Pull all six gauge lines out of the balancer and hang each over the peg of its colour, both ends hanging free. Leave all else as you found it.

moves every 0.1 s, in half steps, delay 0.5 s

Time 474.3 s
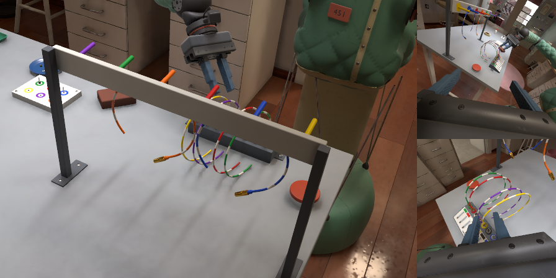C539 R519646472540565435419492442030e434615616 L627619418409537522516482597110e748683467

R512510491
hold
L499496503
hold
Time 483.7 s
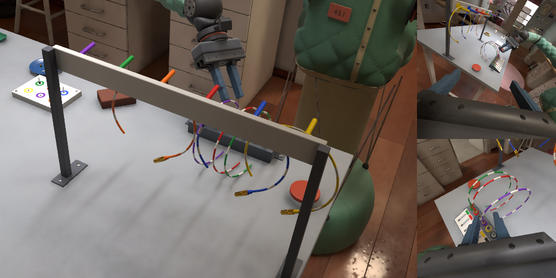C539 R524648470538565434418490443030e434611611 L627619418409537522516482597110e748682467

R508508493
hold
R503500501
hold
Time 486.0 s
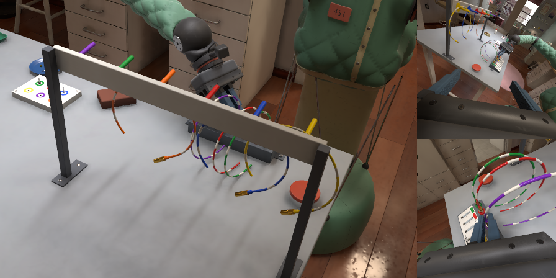C539 R529657466553562443427499431008e434616605 L627619418409537522516482597110e748682467

R438472483494534519500
R438472483496532518500
R437472481496534518500
R438474483494534519500
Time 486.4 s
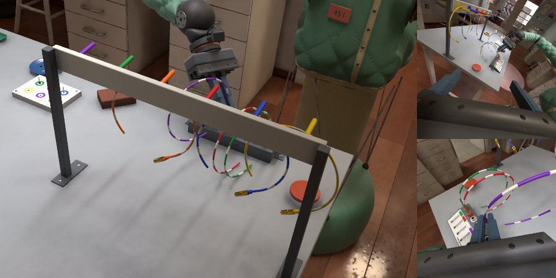C539 R519650464534566433416489447008e434610608 L627619418409537522516482597110e748683467

R438474483494534519500e504482471
R438472483496534518500e504480466
R440472482497532520500
R438476483497534520500
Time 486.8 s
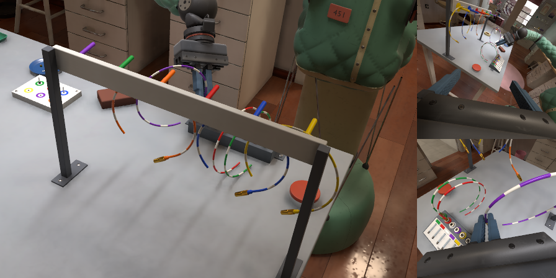C539 R506644460508566426408476469008e434607608 L627619418409537522516482597110e747683467

R437474481495534521500
R440476482494534519500
R440476482496534518500
R442476483496532518500e511482449
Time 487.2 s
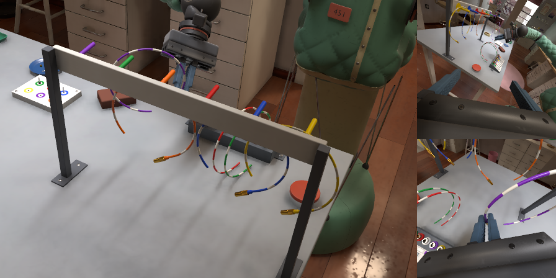C539 R492639456481563425408463492008e435604605 L627619418409537522516482597110e748682467

R451480482496528518500
R463484486499522513500
R478490491499514509500
R489494498500508504500
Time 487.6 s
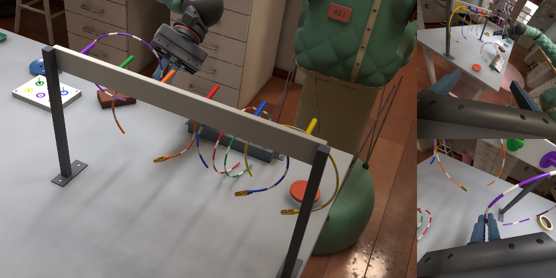C539 R479634451454556431415450516008e436602597 L627619418409537522516482597110e748682467

hold
R499498503500500500500
R501498502
hold
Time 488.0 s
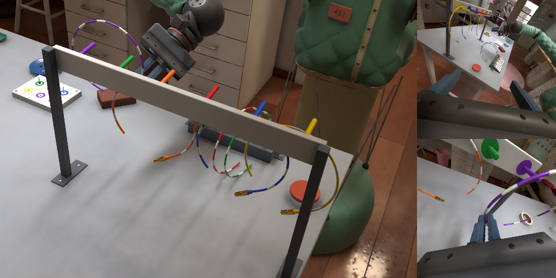C539 R469630448437549440425442532008e438598589 L627619418409537522516482597110e748682467

hold
hold
R496498495
R490500485
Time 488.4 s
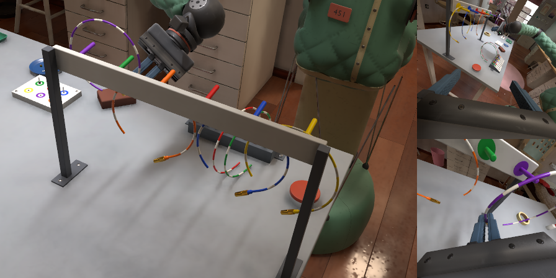C539 R469630447435548441426441534008e438598588 L627619418409537522516482597110e748682467

R484504470
R478506459
R474512459
R472520466498498501500e507508472
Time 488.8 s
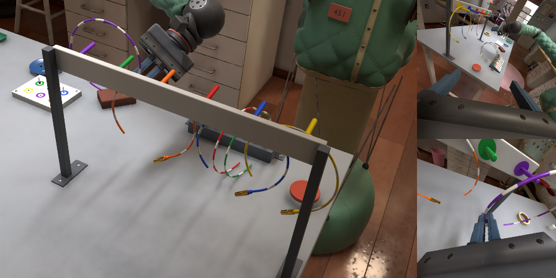C539 R469630447435548441426441533008e439598588 L627619418409537522516482597110e748682467

R473528480
R473534491
R476540498
R479538501
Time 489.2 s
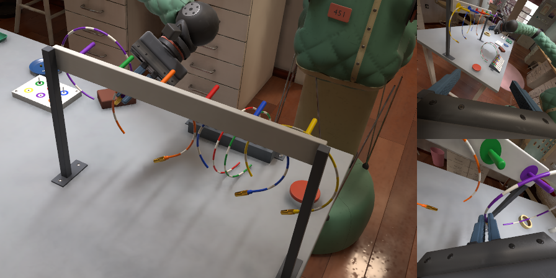C539 R465632440435548441426441533008e439599584 L627619418409537522516482597110e748682467

R484528504
R491516504500500500522
R497506503
R499500503
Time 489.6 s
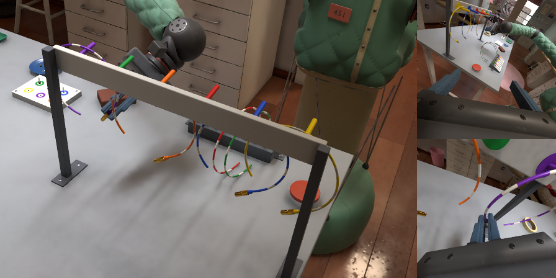C539 R459639435435547440426441533008e440601582 L627619418409537522516482597110e748682467

hold
hold
hold
hold
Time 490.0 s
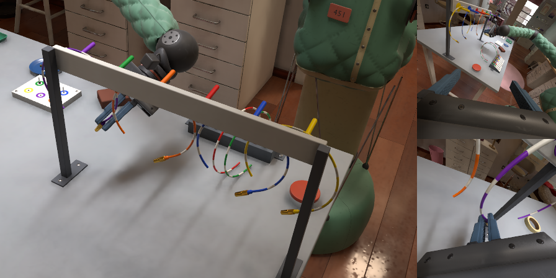C539 R456645435435547440426441533008e439605583 L627619418409537522516482597110e748682467

R507494508
R516490515499498498500
R533486524500492494500e499492509
R547486529501484491500
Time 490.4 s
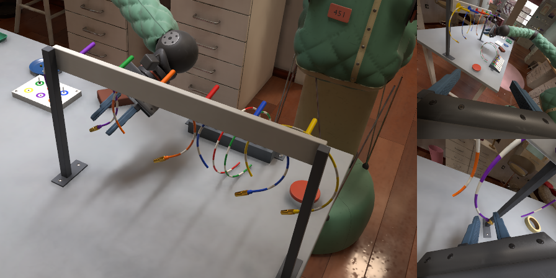C539 R456645435435547440426441533030e439605583 L627619418409537522516482597110e748682467

R561490532504476488500
R572500533504470483500
R576506531504468482500
R580512530503466480500
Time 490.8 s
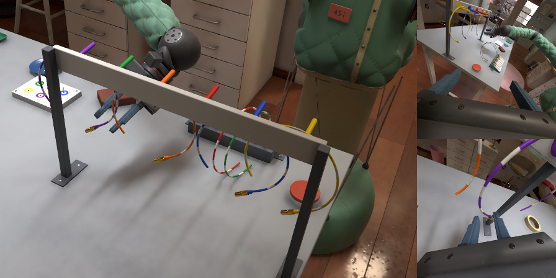C539 R459644437437548439425442532030e439605583 L627619418409537522516482597110e748682467

R580512530505466479500e495506527
R582512531506466481500e495506526
R582512531504466482500e497506520
R581516529503466480500e496510518
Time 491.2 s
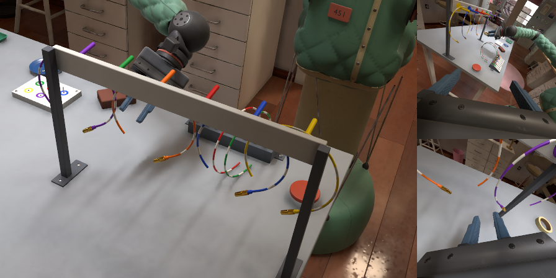C539 R472643444453555431415449517030e437604591 L627619418409537522516482597110e748682467

R579516528505466479500e497510514
R581516527506464481500e498508507
R581516529506464481500e499510503
R581516529505466479500e498512501
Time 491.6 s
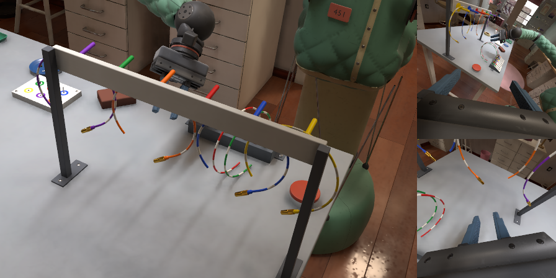C539 R489646450479562424408461494030e435605599 L627619418409537522516482597110e748682467

R581518527503466480500e500510494
R583520527503464480500e503510484
R582520525505464479500
R578522520506468481500
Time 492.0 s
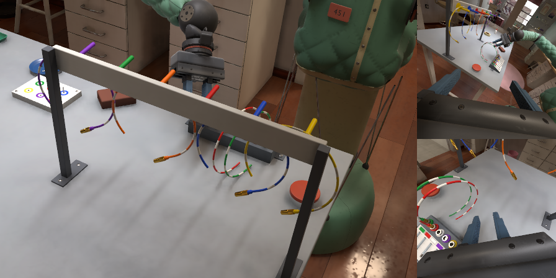C539 R506650456507566425408475469030e435607603 L627619418409537522516482597110e748682467

R573524511504470483500
R563526502503476486500
R548524492501484491500e507516450
R532522488500492496500e504510460
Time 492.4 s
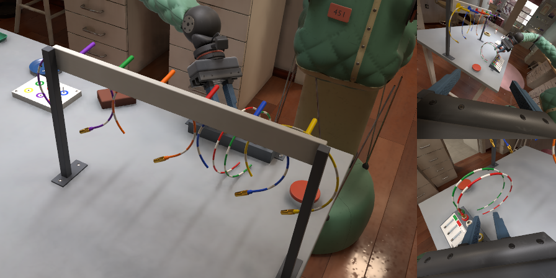C539 R523654461534565432416488447030e435609604 L627619418409537522516482597110e748682467

R519514489499496498500e503508469
R511508494
R506502498
hold
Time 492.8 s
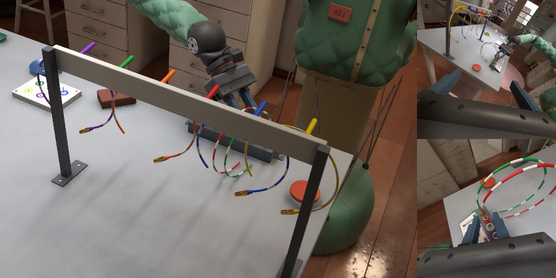C539 R537660463554562443427499431030e435613598 L627619418409537522516482597110e748682467

hold
hold
R501498502500500500470
hold
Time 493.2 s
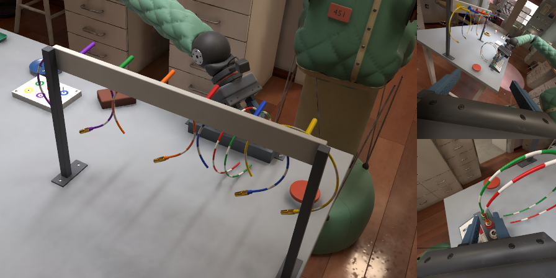C539 R541663461556561444429500429030e436613592 L627619418409537522516482597110e748682467

hold
hold
hold
hold
R501496504
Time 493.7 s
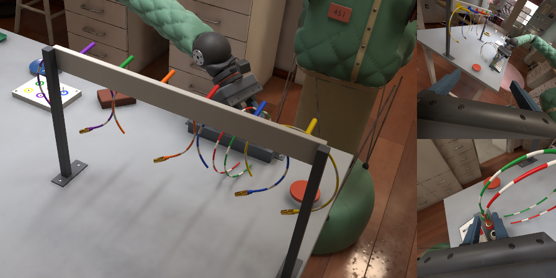C539 R541663460556561444429500429015e436613592 L627619418409537522516482597110e748682467

R501494504
R501486504
R501476504
R500462504498502501500
R495458504500508504500
R490450502499516509500
R485446499499524513500e506458493
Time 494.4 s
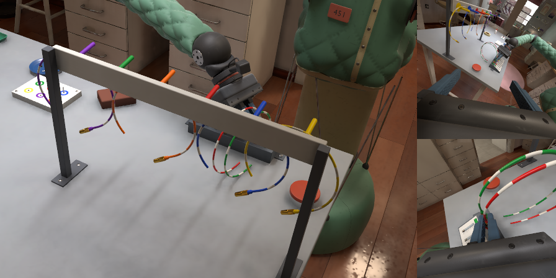C539 R541663460556561444429500429007e436613592 L627619418409537522516482597110e748682467

R483444496496528517500e505458492
R481440490494532519500e508458482
R480442482494534519500e511462468
R479448472496534518500e514462456
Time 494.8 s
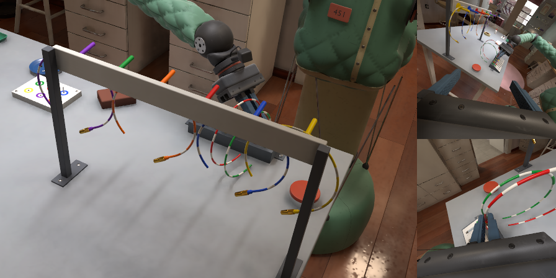C539 R540655461552562442426498432008e436611593 L627619418409537522516482597110e748682467

R480452463496534518500
R481458456494534519500
R482466453494534519500
R484472451496534518500e533466417
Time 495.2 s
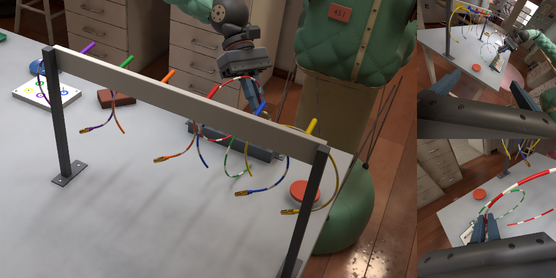C539 R537644459531565431415487449008e437602592 L627619418409537522516482597110e748682467

R486476445497534520500e537464411
R488482445497532520500e543468409
R488490445494532519500e548474407
R486492445494534519500
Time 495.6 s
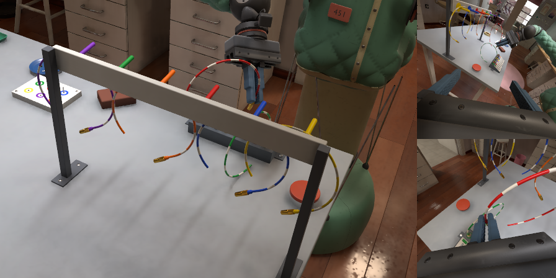C539 R533635450504565424408474472008e441594583 L627619418409537522516482597110e748682467

R486494445496534518500
R486496445497534520500
R487498447496532518500
R488500451496530518500e562490415
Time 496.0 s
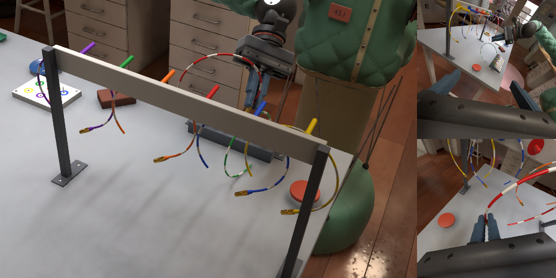C539 R530631438477562425408461495008e448586566 L627619418409537522516482597110e748682467

R490502461497526516500
R493498475498518511500
R493500488498512505500
hold
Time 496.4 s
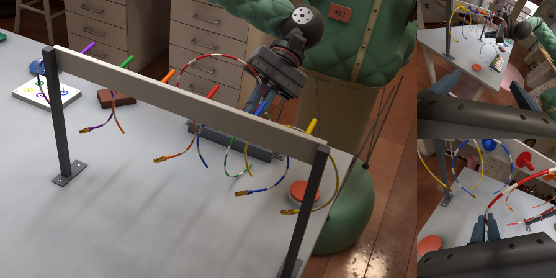C539 R527630426452554432416449518008e459581549 L627619418409537522516482597110e748682467

R500498500500500500500
R501496502
hold
hold
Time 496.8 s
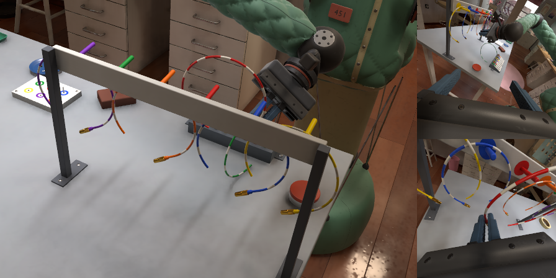C539 R525630418436548440426442533008e469579536 L627619418409537522516482597110e748682467

R499498503
hold
R497498499
R493500492
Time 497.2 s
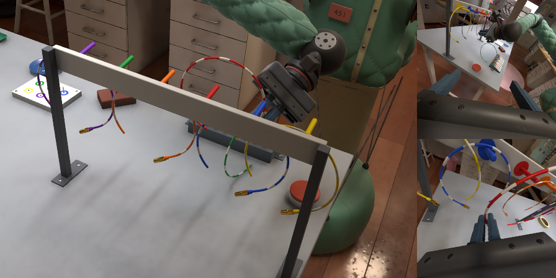C539 R525630417435547440426441534008e470579535 L627619418409537522516482597110e748682467

R486502480
R478502465
R474506459501500502500
R473514463e511516479
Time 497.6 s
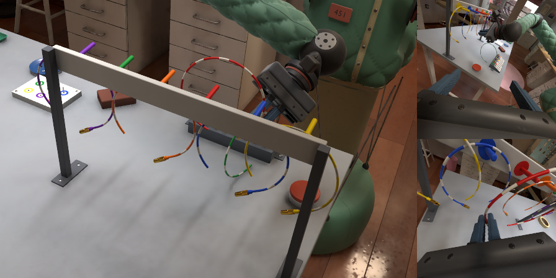C539 R525630417435547440426441534008e470579535 L627619418409537522516482597110e748682467

R472524472
R474532486
R473540497
R477538502
